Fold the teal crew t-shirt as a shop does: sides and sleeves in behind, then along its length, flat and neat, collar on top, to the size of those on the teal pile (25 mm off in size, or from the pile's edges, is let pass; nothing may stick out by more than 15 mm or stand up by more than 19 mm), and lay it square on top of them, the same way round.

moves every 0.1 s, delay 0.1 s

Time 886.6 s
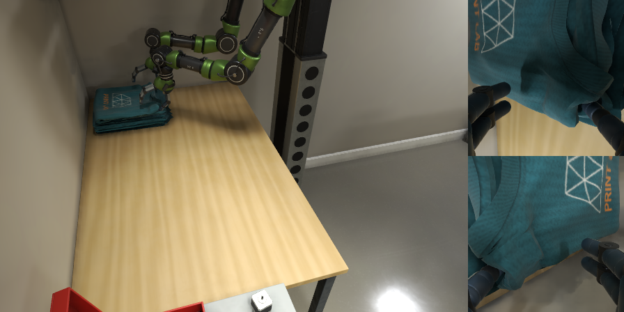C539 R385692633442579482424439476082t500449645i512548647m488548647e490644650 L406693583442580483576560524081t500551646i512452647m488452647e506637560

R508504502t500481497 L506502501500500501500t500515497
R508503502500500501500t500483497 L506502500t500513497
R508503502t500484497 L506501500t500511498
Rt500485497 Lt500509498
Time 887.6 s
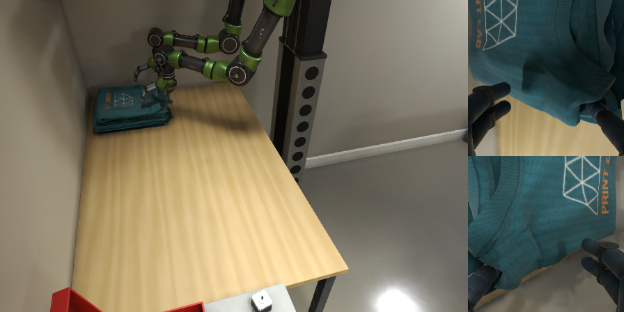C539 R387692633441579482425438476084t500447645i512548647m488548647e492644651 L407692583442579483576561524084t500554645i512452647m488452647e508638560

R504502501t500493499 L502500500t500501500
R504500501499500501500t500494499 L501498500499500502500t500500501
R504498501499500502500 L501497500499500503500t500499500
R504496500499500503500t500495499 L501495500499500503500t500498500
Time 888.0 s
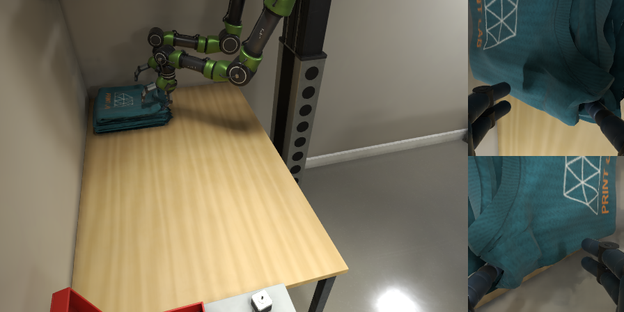C539 R388692633441578481425438476084t500446645i512548647m488548647e493644651 L407692583441579482575562523084t500554645i512452647m488452647e509638560

R503494500499500503500t500497500 L502494500498499504500t500497500
R503494500499500503500t500499500 L501493500498499504500t500497500
R503494500499500503500t500502500 L501494500499500504500t500497500
R502495500499500503500t500505500 L501494500499500504500
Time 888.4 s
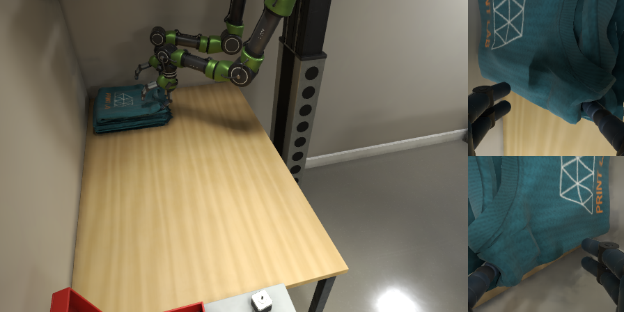C539 R388690634438576480428435477087t500444645i512548647m488548647e496645651 L407690584437575479572566523080t500550645i512452647m488452647e511639560

R501495500499500503500t500506501 L501495500
R501497500499500503500t500505501 L500496500499500502500
hold
Rt500502500 L501498500500500501500
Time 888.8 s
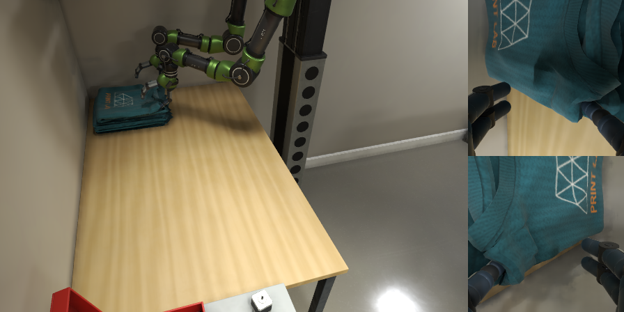C539 R388689634435574479430432478081t500450646i512548647m488548647e498645652 L407688584435573479570568522079t500549645i512452647m488452647e512640560

R501499499 L501499500
hold
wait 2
R502500500t500504500i500496500m500496500 L503500500t500495500i500504500m500504500
R504501501500500499500t500505500i500495500 L504502500i500505500m500505500
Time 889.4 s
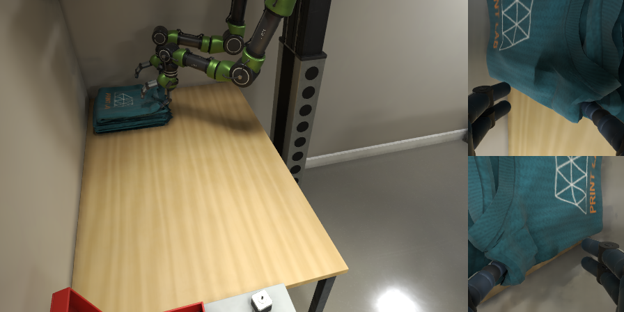C539 R388689634435573479430432478079t500451646i512548647m488548647e498645652 L407688584435573479570568522079t500549645i512452647m488453647e512640560

R505502501t500505500m500496500 L505503500500500499500t500495500i500505500m500505500
R505502501501500499500t500505500i500495500m500495500 L505503500t500495500i500505500m500505500
R504502500501500499500t500505500i500495500 L504502500501500498500t500495500i500505500m500505500
R504502500t500505500i500495500m500495500 L504503500t500495500i500505500m500505500
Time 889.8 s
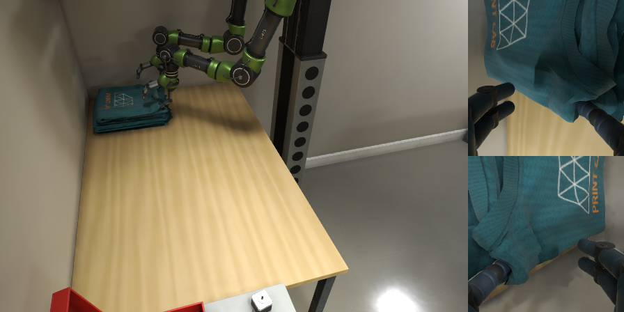C539 R389690634436574480429433478068t500457646i512542647m488542647e498645652 L408689584436574479570568522067t500543645i512458646m488458647e512640560

R504502500500500498500t500505500i500495500m500495500 L504502500t500495500i500505500m500505500
R504502500t500505500i500495500m500495500 L504503501500500499500t500495500i500505500m500505500
R504502500t500505500i500495500m500495500 L504502501500500499500t500495500i500505500m500505500
R504502501501500499500t500505500i500495500m500495500 L504502500501500498500t500495500i500505500m500505500
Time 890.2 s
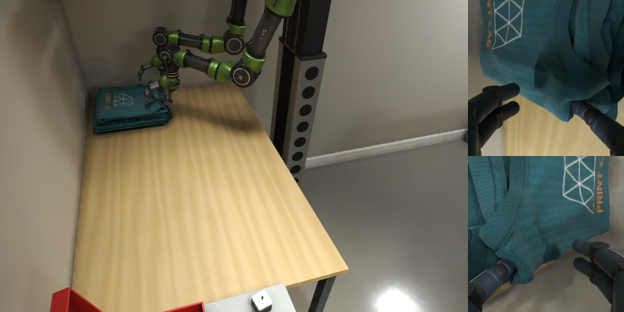C539 R390691634438576480428434478056t500463646i512536647m488537647e498645652 L409691584437575479571566522055t500537645i512464647m488464647e513640560

Rt500505500i500495500m500495500 L504501500t500495500i500505500m500505500
R503501500501500499500t500505500i500495500m500495500 L504502500t500495500i500505500m500505500
R503501500t500505500i500495500m500494500 L503502500500500499500t500495500i500505500m500505500
R504501500500500498500t500505500i500495500m500494500 L503502500t500495500i500505500m500505500
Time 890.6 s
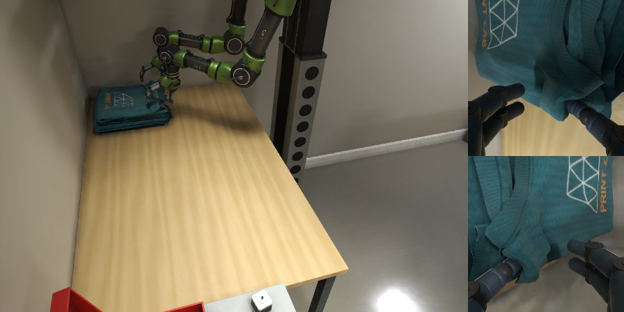C539 R391691635438576481427435477047t500468646i512531647m488532647e498645652 L410691585438576480572565523046t500532645i512469647m488469647e513640560

R504501500t500505500i500494500m500494500 L503501500501500499500t500495500i500505500m500505500
R503501500501500498500t500506500i500494500m500494500 L504501500501500498500t500495500i500505500m500505500
R503501500t500506500i500494500m500494500 L503501500t500495500i500505500m500505500
R503501500t500506500i500494500m500494500 L503501500t500495500i500505500m500505500
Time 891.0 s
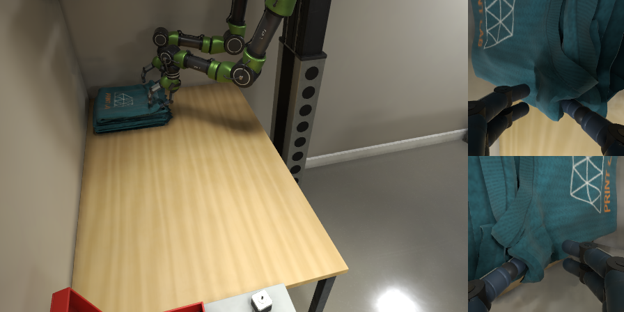C539 R392692635440578481426437477034t500474646i512525647m488525647e498645652 L411692585439577480573564523034t500526645i512474647m488475647e513640560

R503501500500500499500t500506500i500494500m500494500 L503501500500501499500t500495500i500505500m500505500
Rt500506500i500494500m500494500 L503501500501501499500t500495500i500505500m500505500
R502500500500500499500t500506500i500494500m500494500 L502500500501500499500t500495500i500505500m500505500
R502500500501500499500t500506500i500494500m500494500 L502500500501500499500t500495500i500505500m500505500
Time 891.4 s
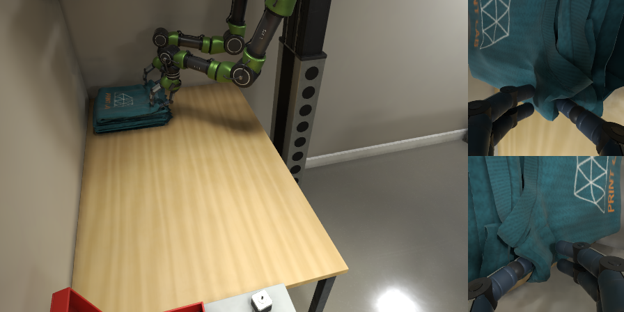C539 R393693635441579481425438477020t500481646i512518647m488518647e498645652 L412693585440578481575562523022t500520645i512480647m488480647e513640560

R502500500501500498500t500506500i500494500m500494500 L502500500500500498500t500495500i500505500m500505500
Rt500506500i500494500m500494500 Lt500495500i500505500m500505500
Rt500506500i500494500m500494500 Lt500495500i500505500m500505500
R502499500500500499500t500506500i500494500m500494500 L502500499501500499500t500495500i500505500m500505500
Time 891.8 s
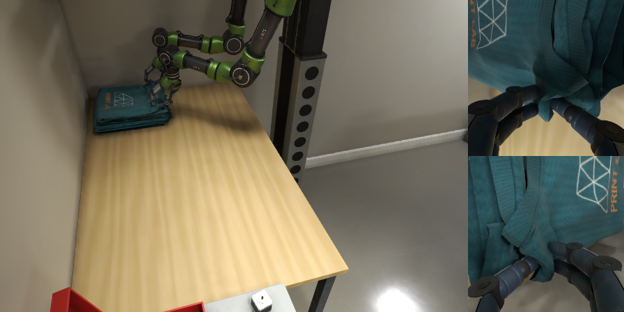C539 R393693635442580482424440476006t500489646i512511647m488512647e497645651 L412693585442579482576561523011t500514645i512486647m488486647e512640560

Rt500506499i500494499m500493499 Lt500495500i500505500m500506500
R501499500501500499500t500507499i500493499m500493499 L501500499501500499500t500495500i500505500m500506500
Rt500503499i500492499m500492499 Lt500494500i500506500m500507500
Rm500496499 L501499500500500499500t500493499i500506499m500508499
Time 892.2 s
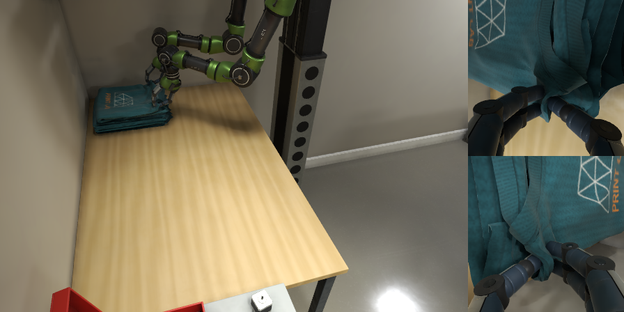C539 R393693635443580482423441476000t500491647i512508648m488508648e497645651 L412693585443580482576560524003t500510646i512490647m488490648e512640560

Rt500511495i500491496m500490496 Lt500498499i500508499m500509498
Rt500525487i500482490m500481490 Li500508499m500505498
Rt500535477i500474484m500473484 Lt500494497i500504498m500506497
Rt500537474i500472482m500470481 Lt500481491i500512493m500515493
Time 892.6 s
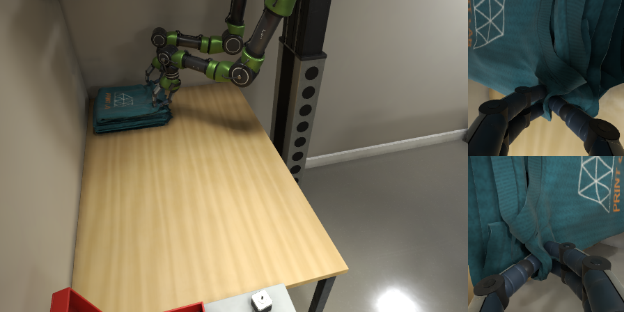C539 R393693635444581482423441476000t500491647i512506648m488507648e497645651 L412693585444581482577559524001t500512647i512493648m488492649e511639560

Ri500472483m500470482 Lt500469482i500521487m500524487
Rt500536475 Lt500463475i500528483m500530482
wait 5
R502499499
R503498499 L502498500500500501500
R505496500499500501500 L504496500
R506494501 L505495500500500502500
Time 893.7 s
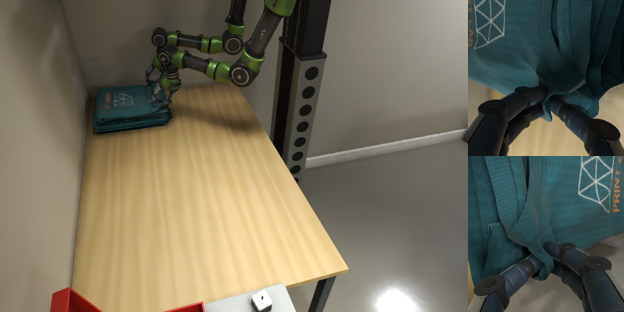C539 R394693635443581482423441476000t500492646i512505647m488506648e497645651 L412693585443580482577560524000t500509646i512493647m488493648e512640560

R508493501499500502500 L506493500500500502500
R509493501500500502500 L506493500499500503500
R509492501499500503500 L507492501
R508492501499500503500 L507492501499500503500
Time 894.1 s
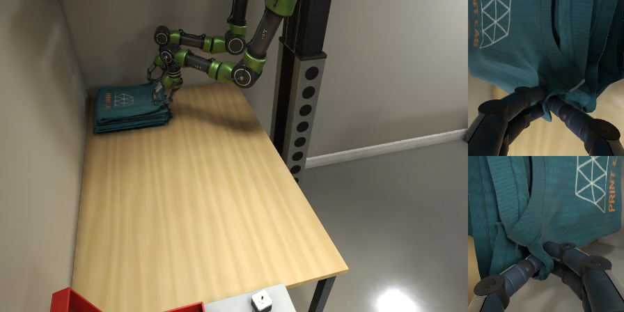C539 R396691636442579482424439476000t500492646i512505647m488506648e500645652 L414691585441579482575562523000t500509646i512493647m488493648e514640559

R508493501 L506492501
R507493500500500502500 L506493500500499502500
R506494500 L505495500500499502500
R504496500500500501500
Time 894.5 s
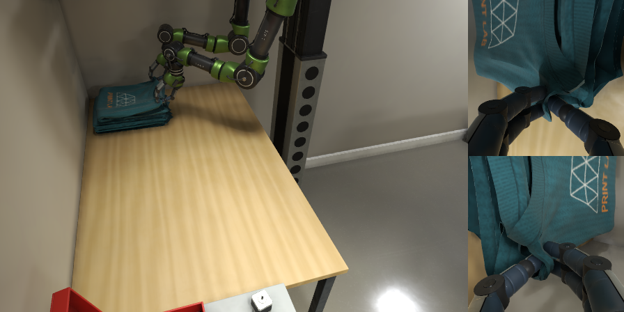C539 R398688636440577481426437477000t500492646i512505647m488506648e504646652 L416688586439577481573564524000t500509646i512493647m488493648e517641559

R503498500 L502498500
hold
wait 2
L502499500
R503499500500499501500
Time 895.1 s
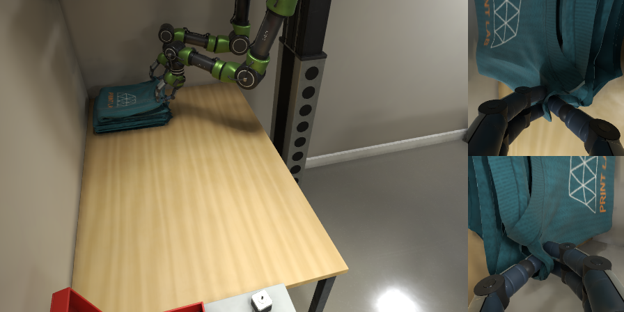C539 R399688636439577481426436477000t500492646i512505647m488506648e505646652 L416688586439577481573564524000t500509646i512493647m488493648e517641559

R504499500 L504499500
R506499501 L505499500500500501500
R507498501499500501500 L507499501
R508498501 L508499501499501501500
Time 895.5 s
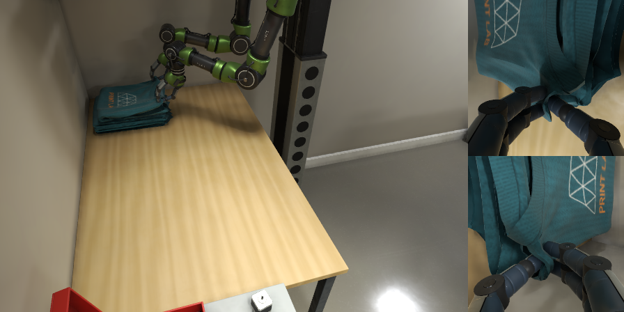C539 R399688636439577480427436476000t500492646i512505647m488506648e506646653 L417688586438576481573564524000t500509646i512493647m488493648e518642559

R509498502499500502500 L509499501499501501500
R509499502500500502500 L509499501
R509499502500500502500 L509498501500500502500
R509499502 L508498501
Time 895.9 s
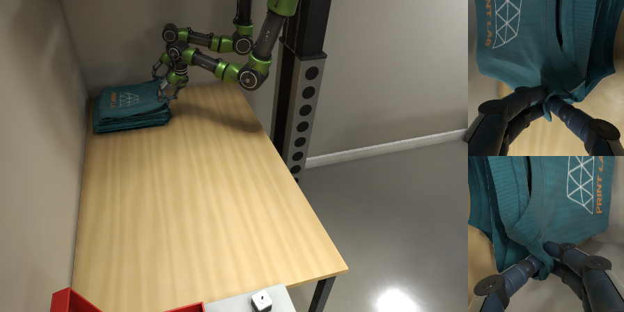C539 R402687637437575480428434477000t500492646i512505647m488506648e510646653 L420688587437576481572566522000t500509646i512493647m488493648e521643558

R508498502500500501500 L508499501
R507498501500500501500 L506499501499500501500
R505499501 L505499501
R504499500500500501500
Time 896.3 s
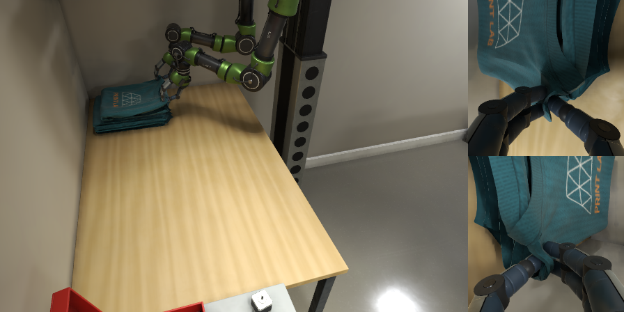C539 R405687638436574480429433477000t500492646i512505647m488506648e513646653 L422687587436574480571567522000t500509646i512493647m488493648e523643557

R503499500 L503499500
hold
hold
hold
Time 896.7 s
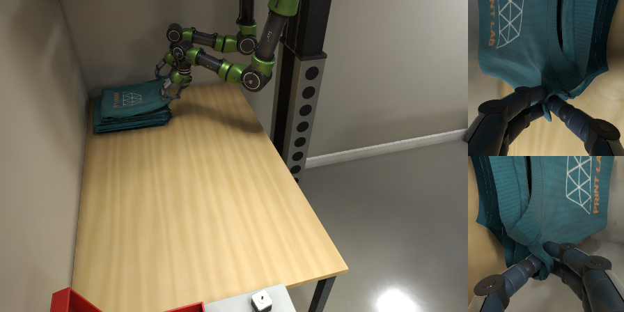C539 R405687638436574480430433477000t500492646i512505647m488506648e514646653 L422687587436574480571567522000t500509646i512493647m488493648e523643557

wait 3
R502499500
R503499500 L502499500
R504499501 L504499500
R506500501500500501500 L506499501500500501500
R508500501 L509500501
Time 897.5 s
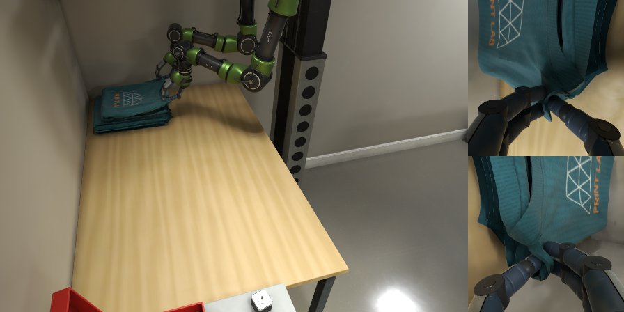C539 R406687638436574480430433477000t500492646i512505647m488506648e515646653 L423687588436574480571567522000t500509646i512493647m488493648e524643557

R510500502499500501500 L510500501500500502500
R511500502499500502500 L511500501
R512500502 L511500501500499502500
R512501502 L511501501
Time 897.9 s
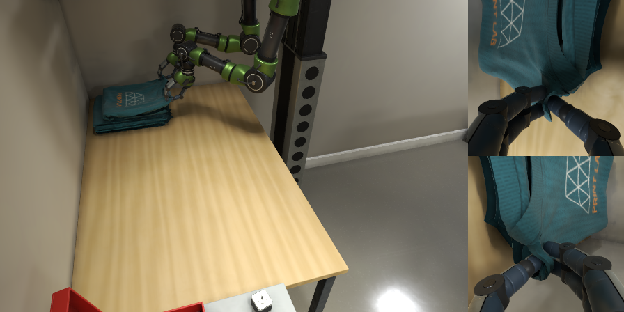C539 R409688639434573479431431478000t500492646i512505647m488506648e519645654 L426687588435573480569568522000t500509646i512493647m488493648e527644556

R512501502500500501500 L511502501
R511502502 L510503502500500501500
R511503502 L510504502
R511505502 L510505502
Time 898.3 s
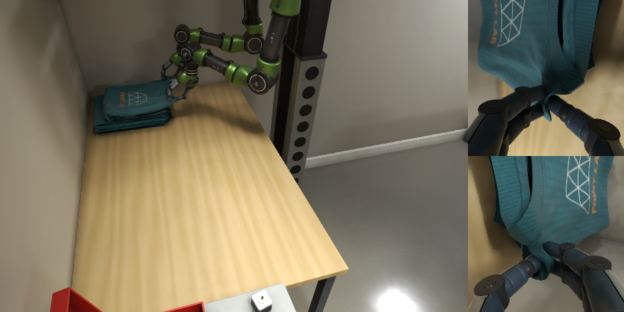C539 R413688640434572479431431478000t500492646i512505647m488506648e523645654 L429688589434572479569569522000t500509646i512493647m488493648e529644555

R511506502 L510506501
R510507502 L509506501
R508507502 L508507501
R507506501 L506506501
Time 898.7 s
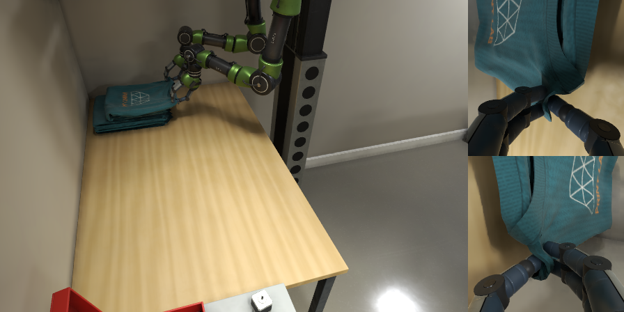C539 R416691641434572479432431478000t500492646i512505647m488506648e527644654 L432691589434572479569569522000t500509646i512493647m488493648e532645554

R506505501 L505505501
R505503501 L504503501
R503502500 L503502500
L502501500
